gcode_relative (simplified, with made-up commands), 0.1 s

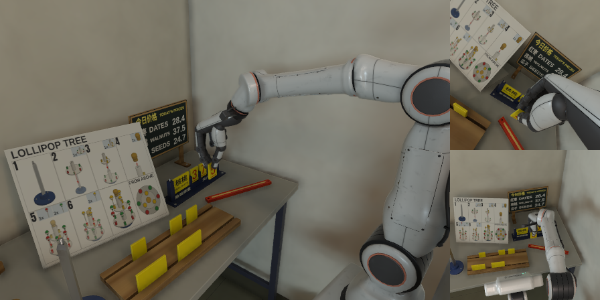R 605 82 139, 0 1 -100, 98 21 0, 1, tips 21 55 177, 34 77 178, 9 78 177, -14 59 80, -31 59 73. Base. Camera -59 599 562, 69 -60 -41, -65 -76 1

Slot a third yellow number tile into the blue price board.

G91 G1 X14.0 Y-17.4 Z-1.5 A0.0 B0.0 C0.0 S0.0
